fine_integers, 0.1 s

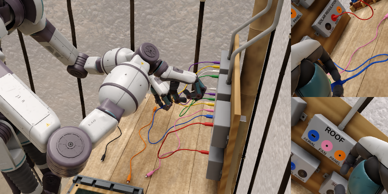R 732 -82 264, 29 -11 -95, 94 -16 30, 12, tips 24 35 133, 26 82 135, 9 54 92. L 643 114 106, 20 2 -98, -60 80 -11, 3, tips 23 -41 133, 27 -72 136, 9 -56 78. Base. Camera 572 -1038 872, -1 85 -52, 100 2 0
73203,-8211,26398,21911,18383,2261,1205,2429,3536,13305,2578,8153,13491,887,5409,9241,64277,11375,10584,-9436,27930,-692,293,2338,-4086,13307,2675,-7247,13574,877,-5592,7832,0,0,0

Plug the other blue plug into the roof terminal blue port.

73206,-8205,26369,21915,18393,2263,1207,2458,3502,13304,2590,8192,13488,888,5411,9254,64525,9411,12787,-6831,28637,-988,48,2644,-5894,12459,3104,-5472,12530,880,-5595,7822,-11,5,0
